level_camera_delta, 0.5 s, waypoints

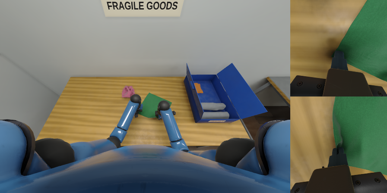R 124 800 288, 0 100 0, -4 0 100, 2. L -68 816 349, -1 100 0, 99 1 -17, 0. Base. Head 0 58. Camera 830, 0 85 53, 100 0 0

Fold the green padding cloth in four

R500512484500479500498 L499502499500500500501 B500499500 E502500
